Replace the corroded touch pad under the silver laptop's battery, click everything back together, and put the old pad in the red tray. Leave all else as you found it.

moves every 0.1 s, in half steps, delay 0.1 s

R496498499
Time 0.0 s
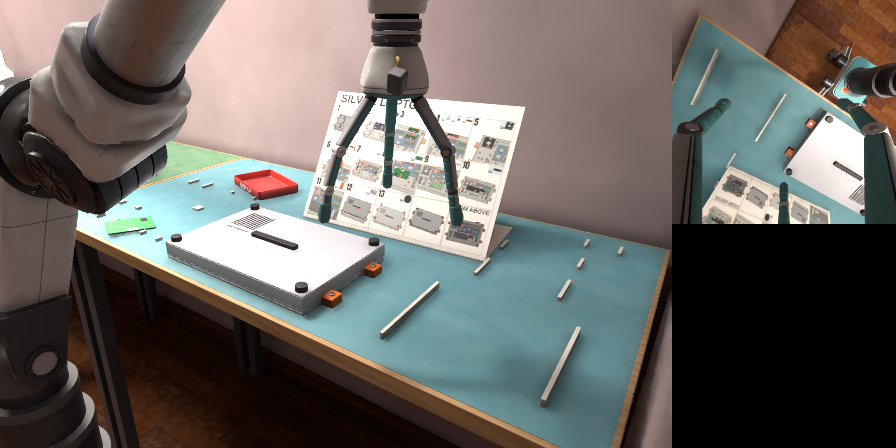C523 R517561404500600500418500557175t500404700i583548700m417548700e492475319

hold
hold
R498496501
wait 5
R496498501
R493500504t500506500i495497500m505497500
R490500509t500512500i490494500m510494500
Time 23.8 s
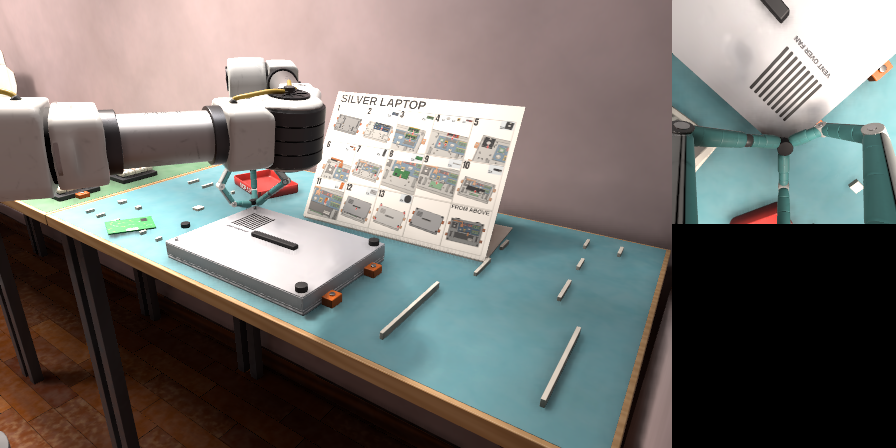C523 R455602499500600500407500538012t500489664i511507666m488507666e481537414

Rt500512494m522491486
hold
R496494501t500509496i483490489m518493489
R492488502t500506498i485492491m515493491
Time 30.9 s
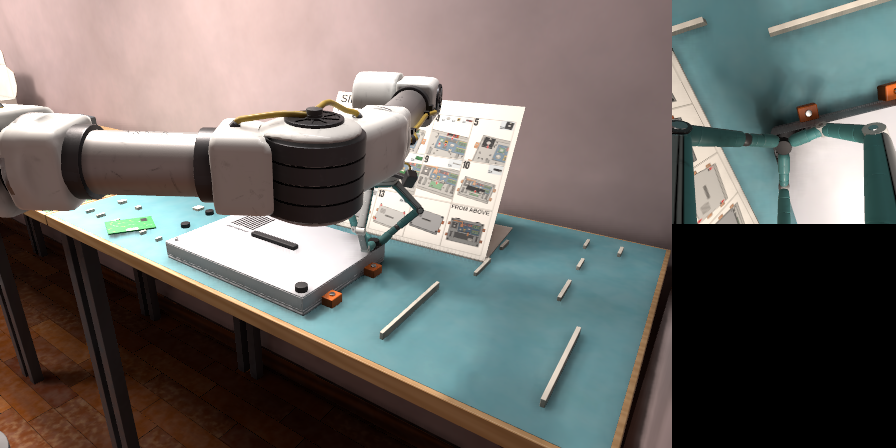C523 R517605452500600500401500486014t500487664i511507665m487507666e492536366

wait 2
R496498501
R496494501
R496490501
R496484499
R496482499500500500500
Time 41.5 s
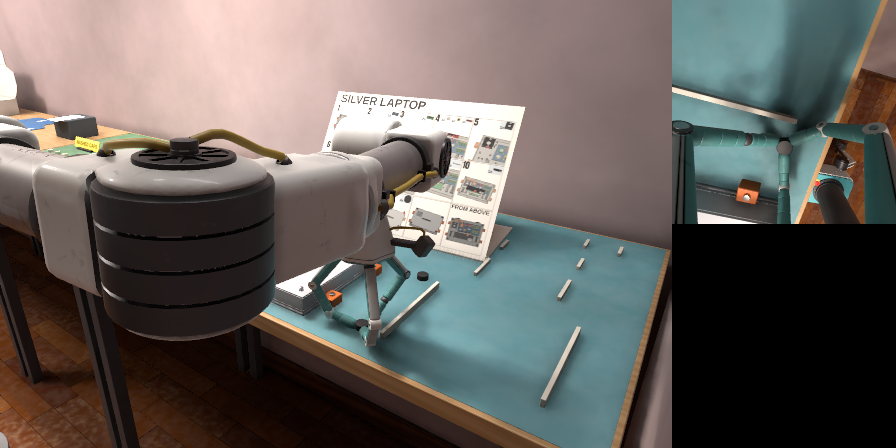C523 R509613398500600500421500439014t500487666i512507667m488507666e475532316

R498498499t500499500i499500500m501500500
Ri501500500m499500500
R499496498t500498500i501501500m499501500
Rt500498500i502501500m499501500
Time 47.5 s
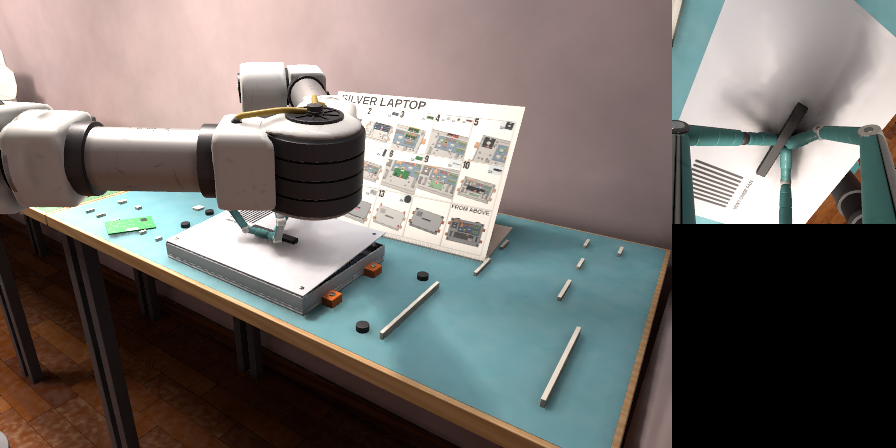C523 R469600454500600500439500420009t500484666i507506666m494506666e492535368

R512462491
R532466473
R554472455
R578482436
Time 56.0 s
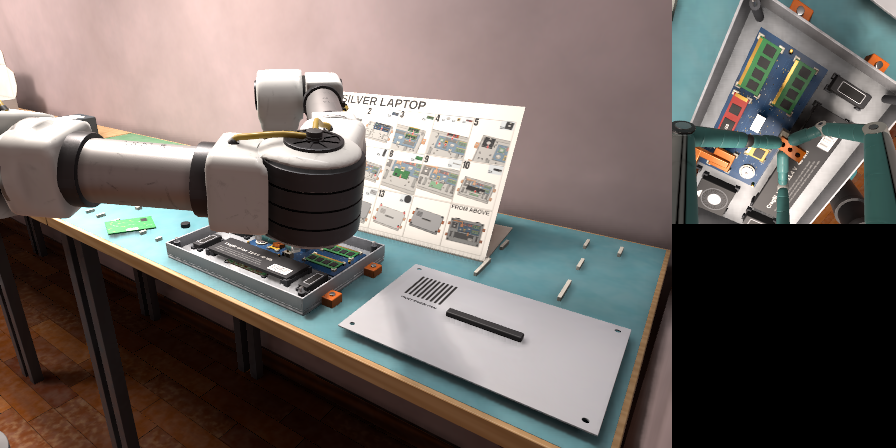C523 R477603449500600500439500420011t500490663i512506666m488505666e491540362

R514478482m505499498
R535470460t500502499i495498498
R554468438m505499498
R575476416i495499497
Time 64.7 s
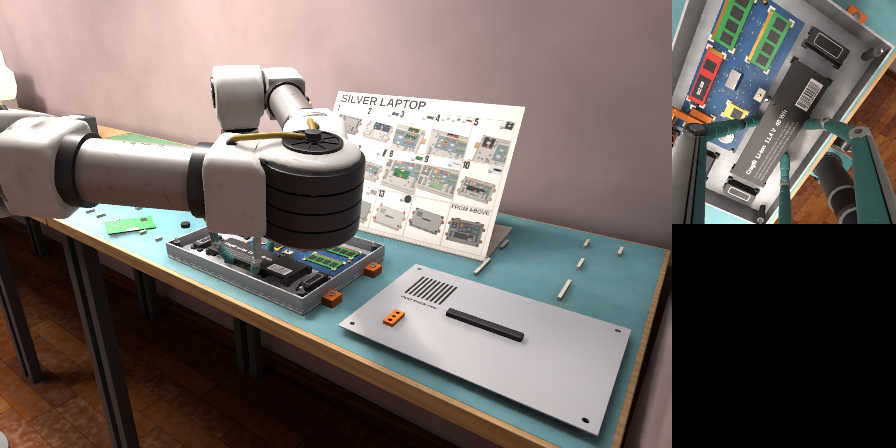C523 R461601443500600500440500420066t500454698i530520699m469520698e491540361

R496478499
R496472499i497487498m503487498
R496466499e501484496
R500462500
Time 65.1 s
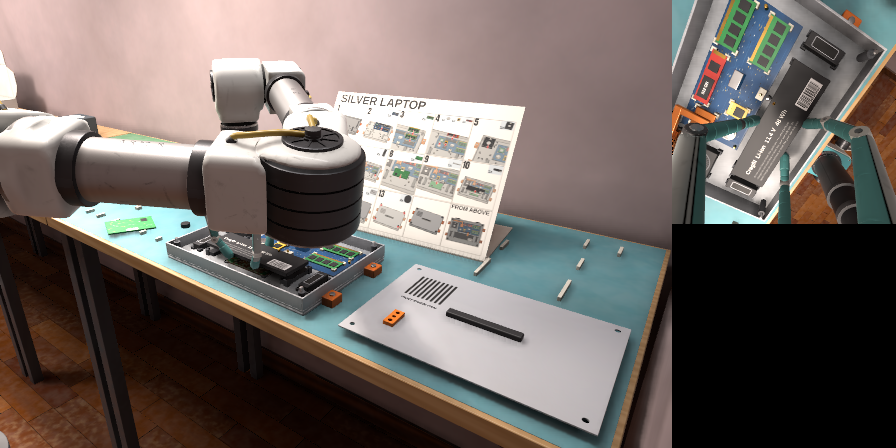C523 R461597443500600500440500420066t500454698i531519699m469519698e491539361

R509462494
R521464484
R548470469
R571474455
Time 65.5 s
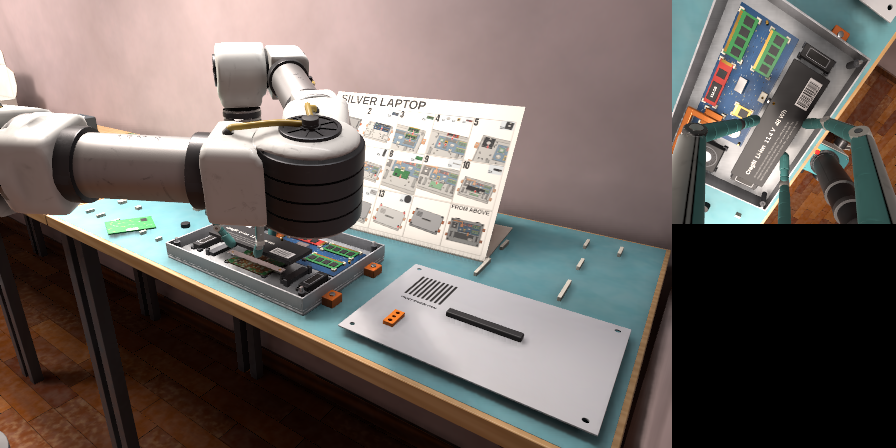C523 R465592441500600500439500420066t500454698i531519699m469519698e491536358

R592482443
R603490436
R610496432
R612496431
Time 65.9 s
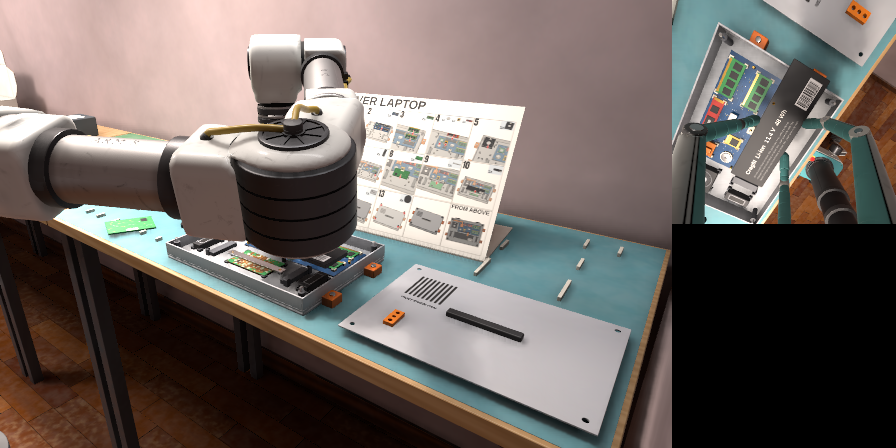C523 R482590430500600500439500420066t500454698i531519699m469519698e488535344

R612496431
R610496432
R610496432
R611496434
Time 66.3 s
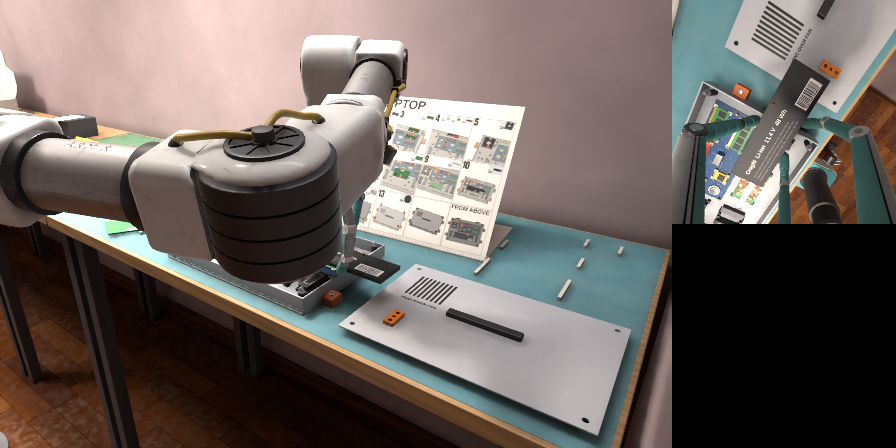C523 R502590419500600500440500420066t500454698i531519699m469519698e484533333

R611494434
R610496432
R610496432
R610498432
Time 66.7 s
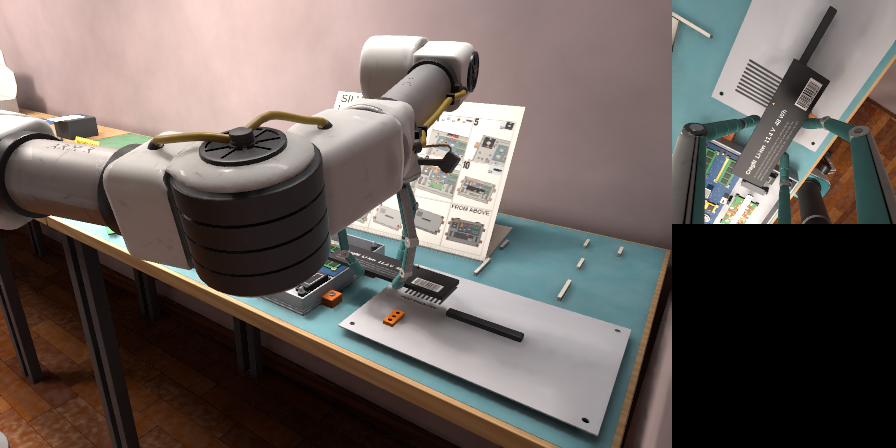C523 R522590407499600500440500420066t500454698i531519699m469519698e482533328

R605502435
R596512440
R578526451
R556536462
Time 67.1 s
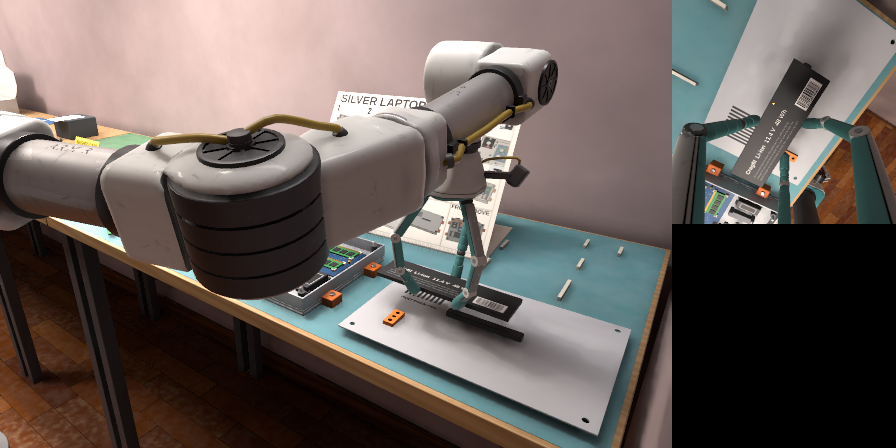C523 R540593396499600500439500420066t500454698i531519699m469519698e482533329

R534536479
R516530490
R503522497
R498514499
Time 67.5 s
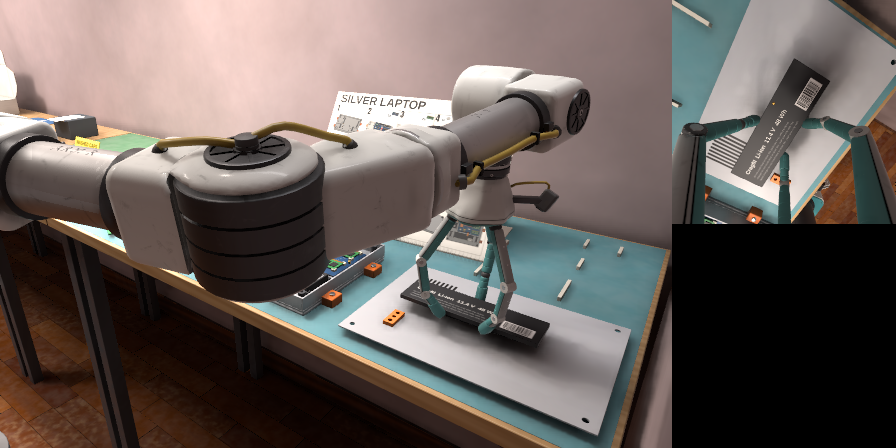C523 R545599393500600500440500420066t500454698i531519699m469519698e483534329

hold
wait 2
R496494501t500509499i499494499m502494499
R496488499t500501500i500500501m500500501
R496478501t500499501i501500500m499500501
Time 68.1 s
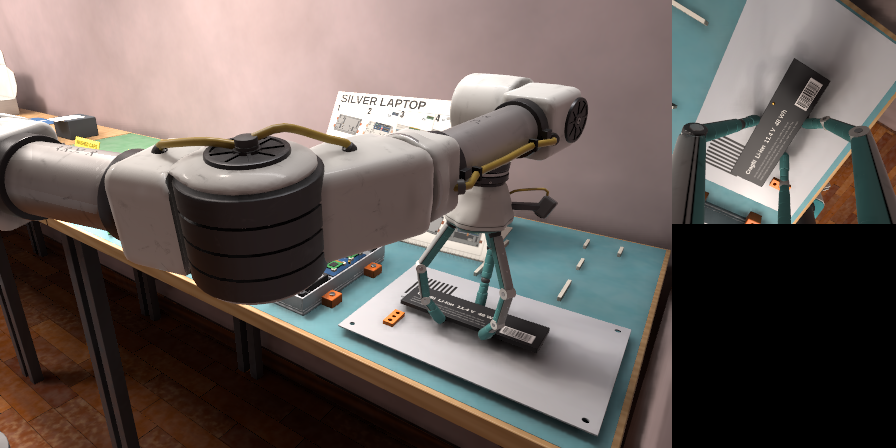C523 R545600393500600500439500420067t500453698i531519699m469519698e482534329

R496470499t500499501i502501500m498501501
R498468501t500498501m498500501
R498474499t500497500i505503500m495503500
Rt500495500i510505501m491505500
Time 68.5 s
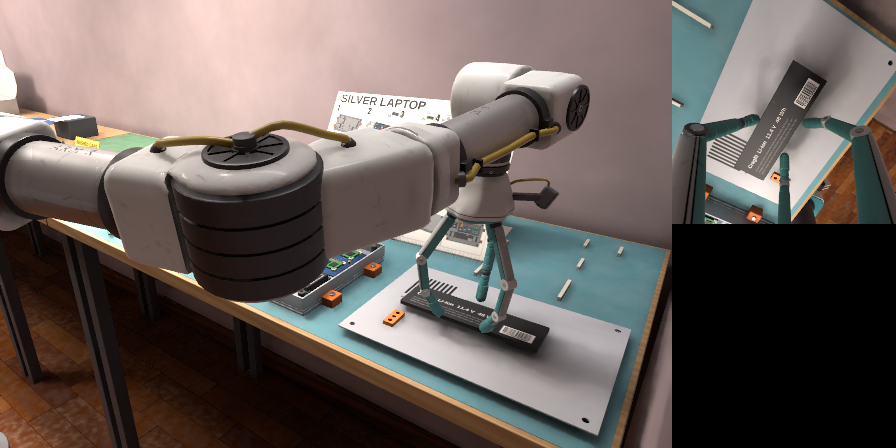C523 R545596393500600500439500420072t500451700i533520699m467520699e483533329

Rt500498500i510505501m491505500
Rm493503500
Rt500501500i503501500
hold
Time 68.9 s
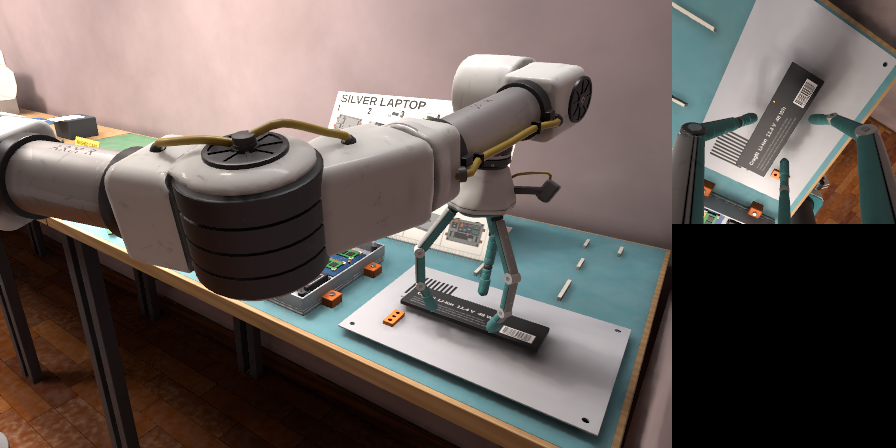C523 R545595393500600500439500420088t500448700i543525700m457525699e483533329

R496494501t500503500i498498500m503498500
R492490502t500508500i493495497m508495497
R487482505t500512492i490494488m510494488
R467474517t500512485i490494481m510494480
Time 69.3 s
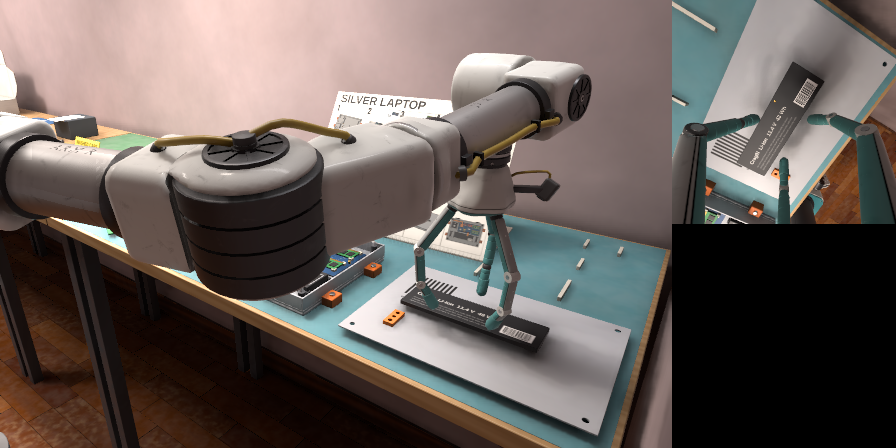C523 R544594394500600500439500420071t500456698i536520696m465520695e483533329

R446470531t500512474i490494472m510494473
R421476546t500512476i491495479m509495480
R403484556t500511484i491495488m509495489
R393492563t500510494i493496497m507496497
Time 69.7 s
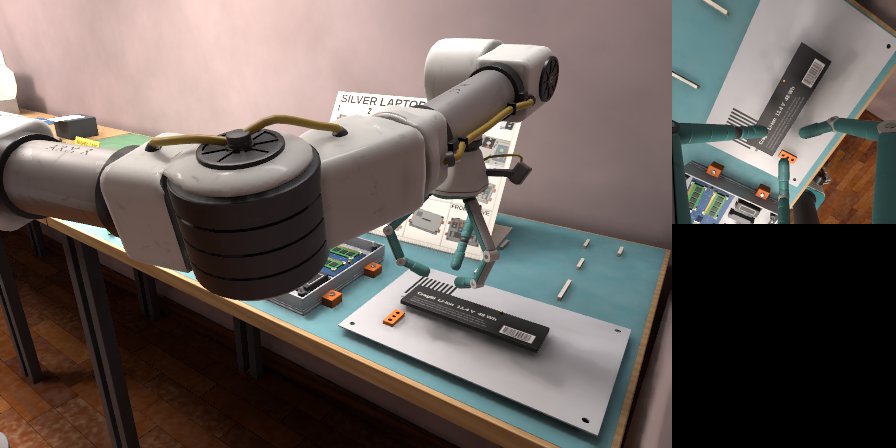C523 R533590401501600500439501420040t500473668i523513668m477513668e482533328

R387494567t500503498i496498499m503498499
R387496567t500505498i494497498m505497498e507498513
R387498565t500501500i499500500m501500500e509498518
R387496565t500503499i497498499m503498499e511502526
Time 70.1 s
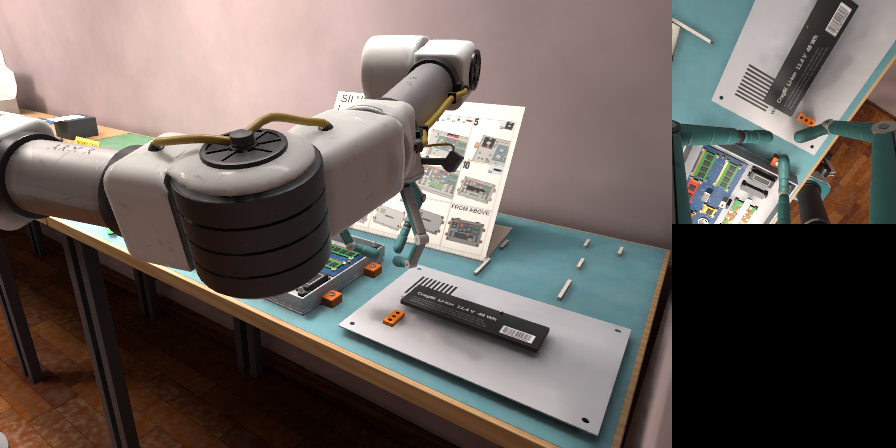C523 R514590412501600500439501420026t500479666i517510666m483510666e483533330

R387498567t500500501i501500501m499501501e515504533
R387498567t500500501i501500501
R387496567m499501501
R387496565
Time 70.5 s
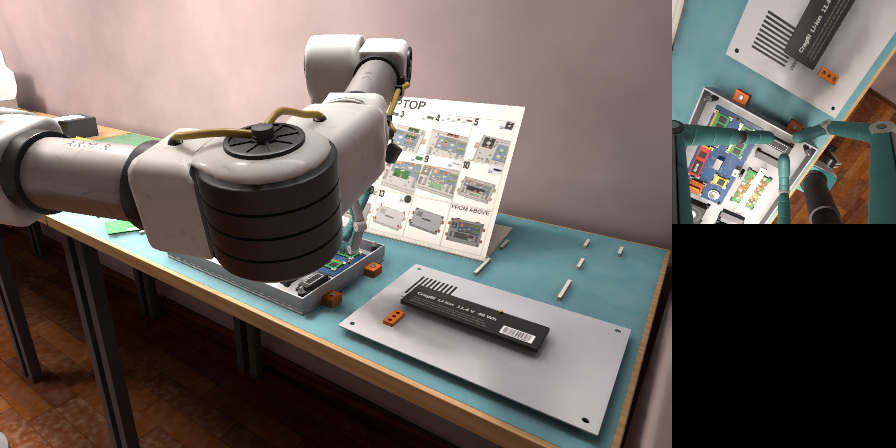C523 R495590424501600500439500420028t500479667i518510667m482510667e486534337

R387498567
R389498566
R391502564e518508576
R401514557e514508569
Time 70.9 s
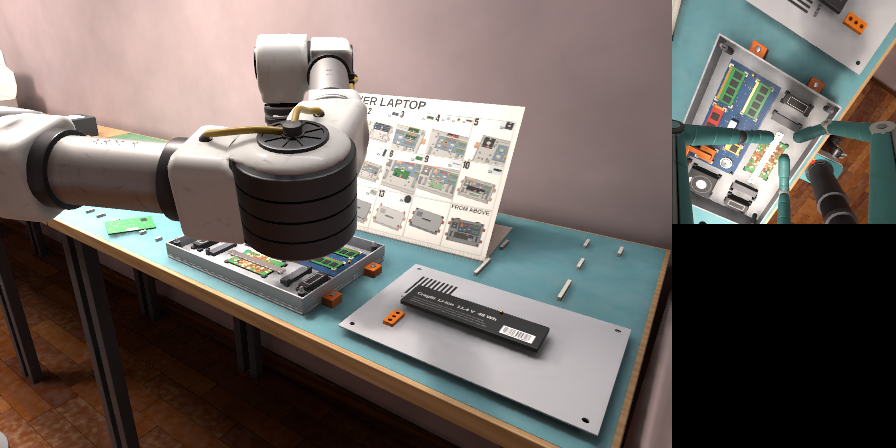C523 R476590435501600500439500420028t500479667i518510667m482510667e490535350

R416530549
R435552536
R453568525
R471570514
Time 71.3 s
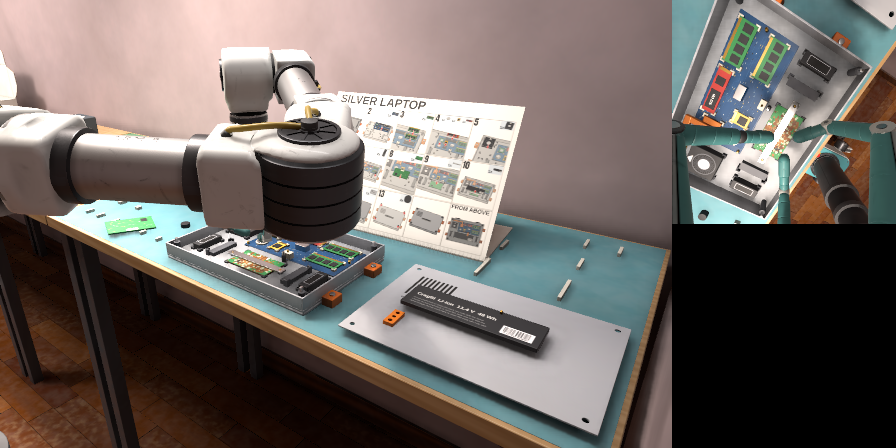C523 R464598443501600500439500420028t500479667i518510667m482510667e491538360

R482562509
R489546505
R494534502
R496522501
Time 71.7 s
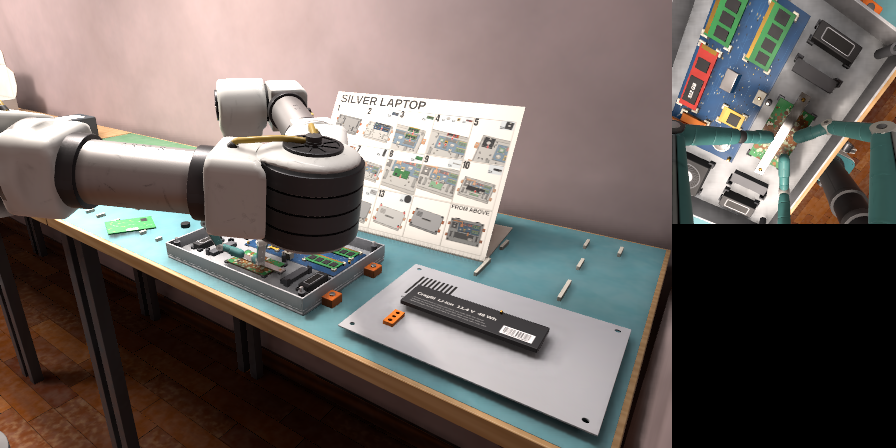C523 R462607444500600500439500420028t500479667i518510667m482510667e491542361

R498514499
R498506499
hold
R498502499
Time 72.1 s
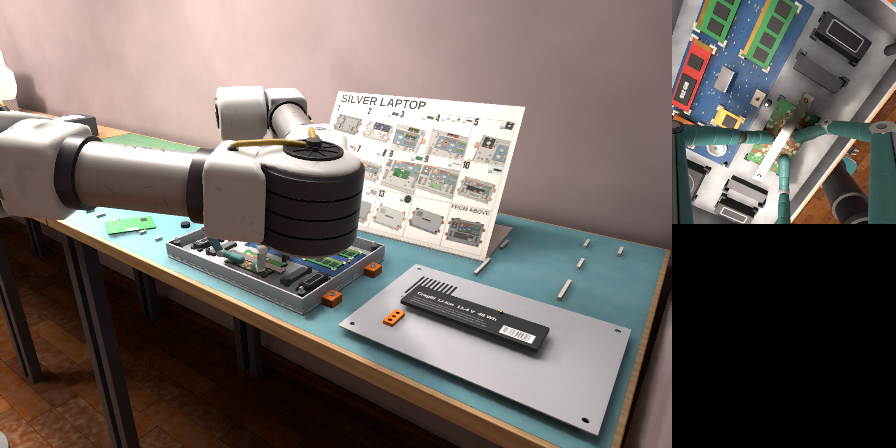C523 R462609444501600500439501420028t500480667i518510667m482510667e491542361

Rt500500501
hold
Rt500502501i498499500m502498500
Rt500504501i496498500m504497500
Ri496498500
Rt500504501i496498500m504498500
Rt500504501i496498500m504498500
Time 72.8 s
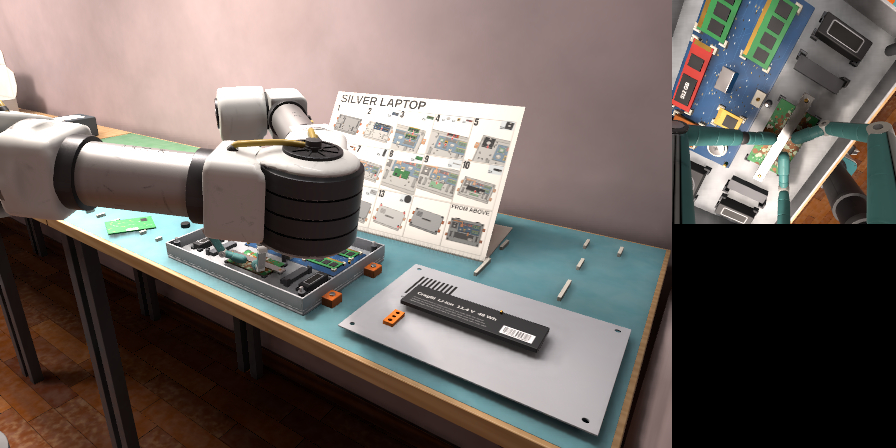C523 R462609444501600500439501420019t500484667i514508667m486508667e491542361

Rt500499501i496498500m504498500
Ri496497500m499500500
Ri496497500m499500500
R498500499i496497500
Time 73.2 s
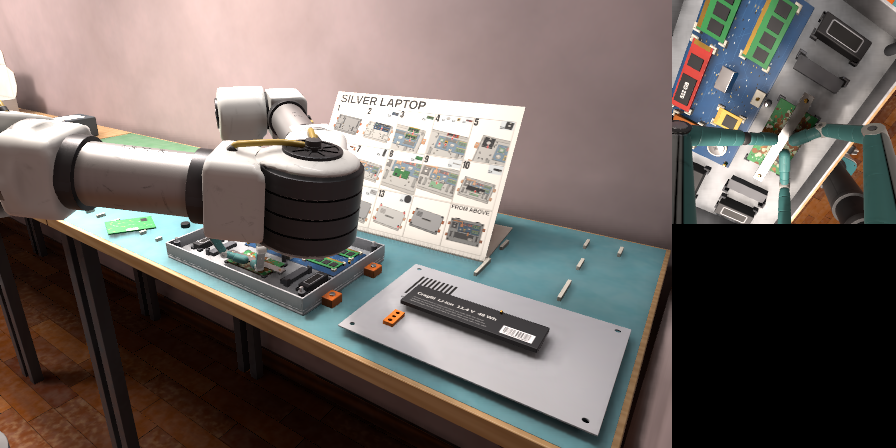C523 R462609444500600500439501420015t500484667i510507668m488507667e491542361

Ri496497500
Rt500502499i499498498m503498498
Rt500504498i498497497m505497497
hold
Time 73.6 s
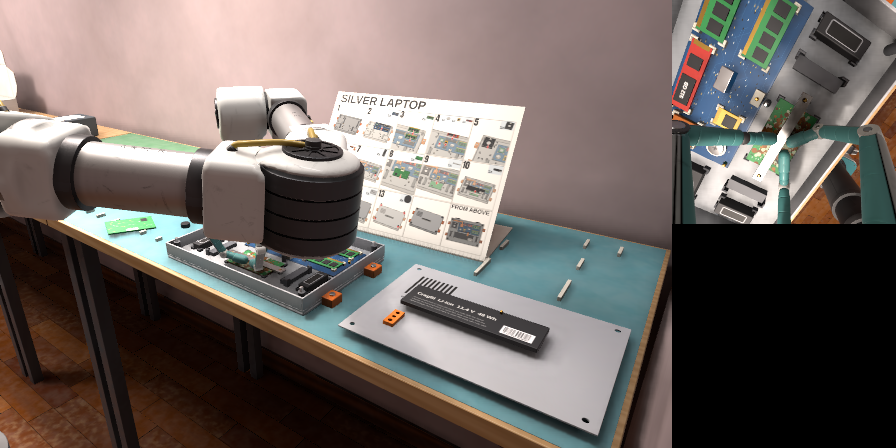C523 R462609444500600500439500420012t500484666i508506667m490506666e491542361

hold
Ri497496498
R498498501t500503499i496496498m502498499
R496494501t500504499m503497499
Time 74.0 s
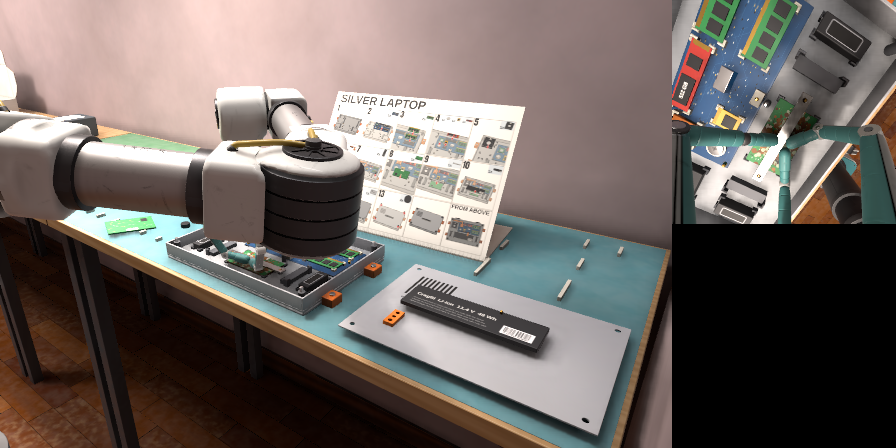C523 R462609444500600500439500420009t500485665i506506666m492506665e491542361

R498488501t500505498i496495497m503497498
R498480499t500506498i496495497m504496498
R498472499t500507497i495495497m504496498
R496466499
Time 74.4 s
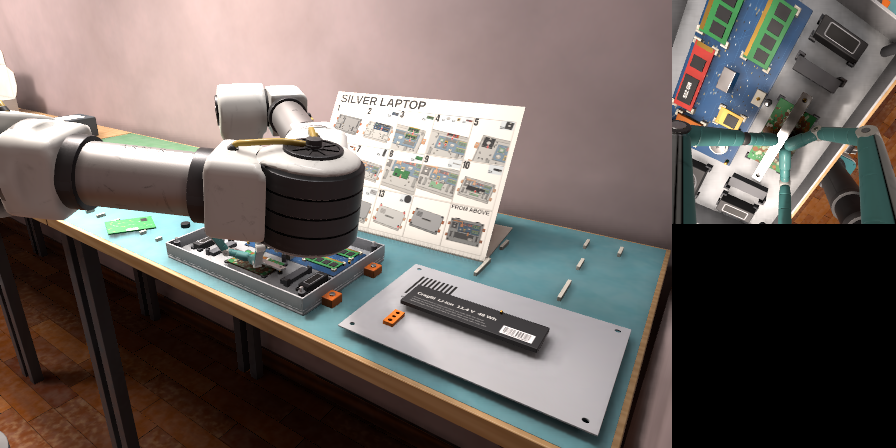C523 R462607444500600500439500420007t500485666i504505665m494505665e491542361

R498464499
R506462492
R521462478
R543466458
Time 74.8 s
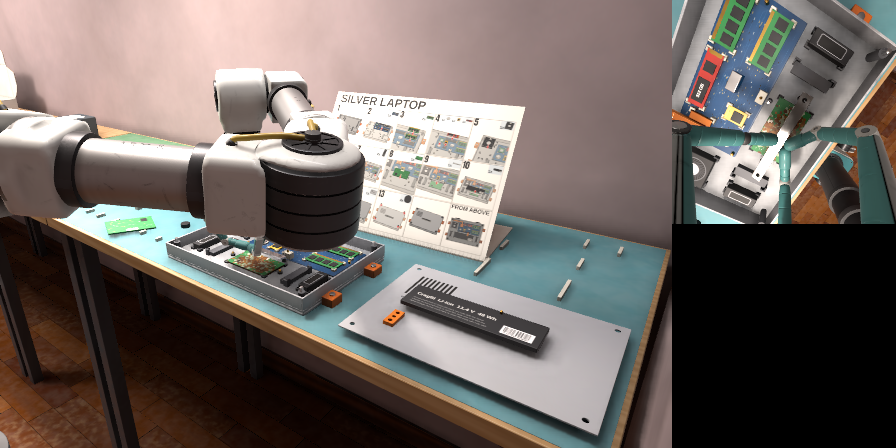C523 R463601443500600500440500420007t500485667i504505665m494505665e491540359

R564472438
R581482423
R591490414
R596496411
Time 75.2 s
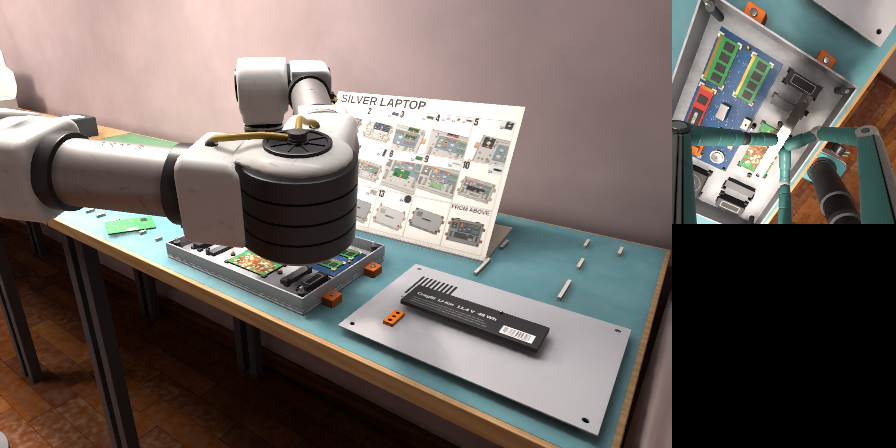C523 R476598431500600500440500420007t500485667i504505665m494505665e488537343

R598498408
R596498409
R596496409
R596496411
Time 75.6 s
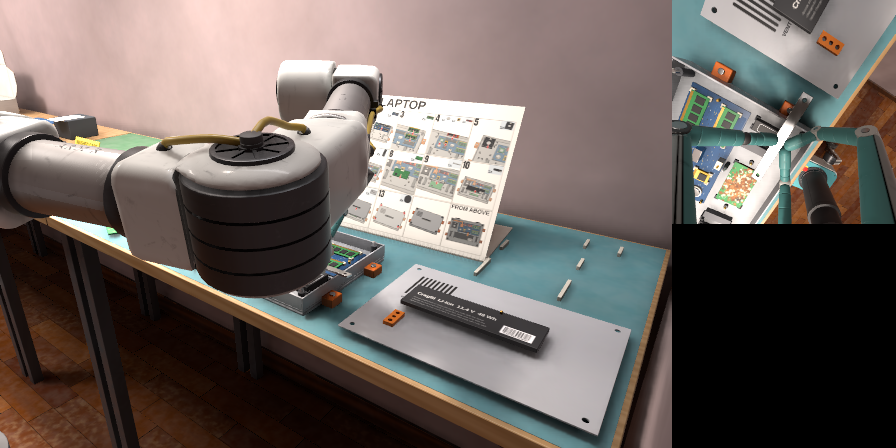C523 R494598415500600500440500420007t500485667i504505665m494505665e482533327

R598498410
R598498408
R596496409
R596496409e478492464
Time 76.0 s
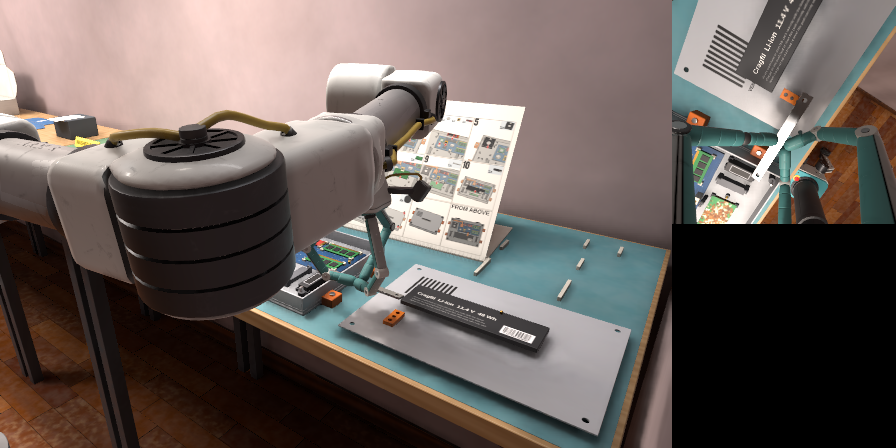C523 R511598399500600500440500420007t500485667i504505665m494505665e476530317

R594498411e483498474
R591506414e487502481
R583518422
R564534438
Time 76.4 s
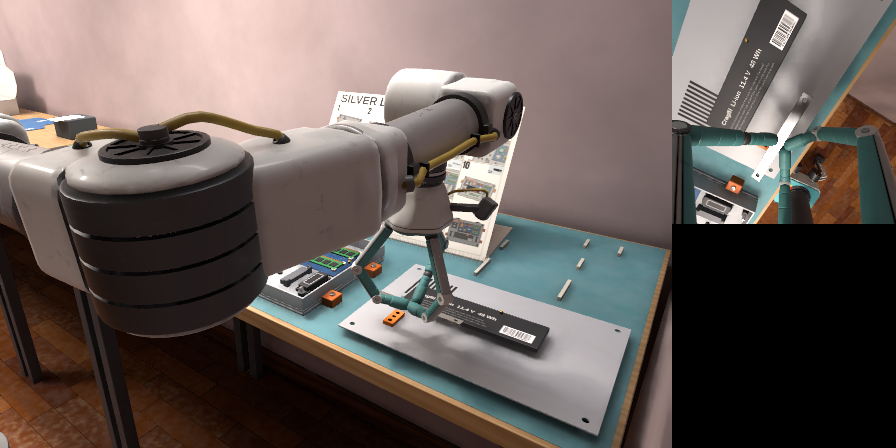C523 R528599384500600500440500420007t500485667i504505665m494505665e473530313

R546544455
R526544473
R513536486
R503526495
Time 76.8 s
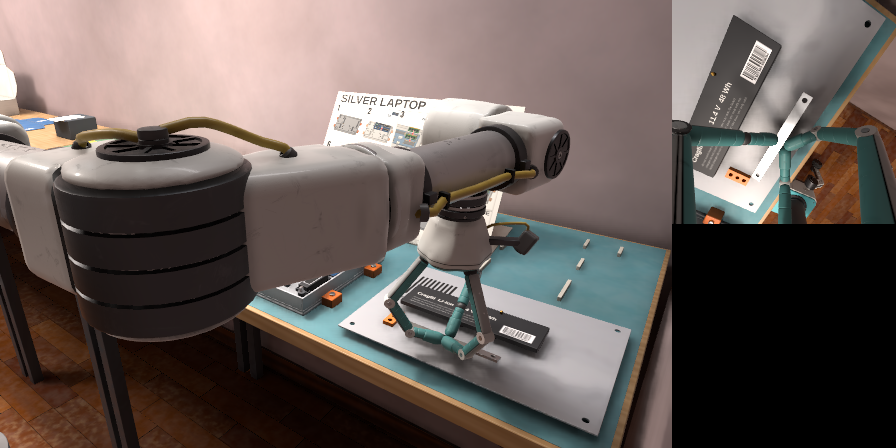C523 R534607378500600500439500420007t500485667i504505665m494505665e473530313

R498514499
R496506501
hold
hold
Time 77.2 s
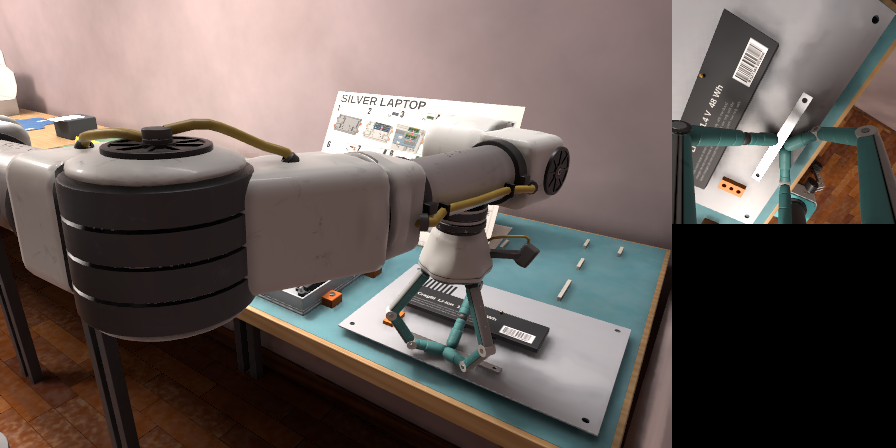C523 R535609378500600500439500420007t500485666i504505665m494505665e473530312

R498496501i496495497
R498494501t500503498i501498499m499499500
Rt500494500i512504501m489505502
R496494499t500489501i519508502m483508503
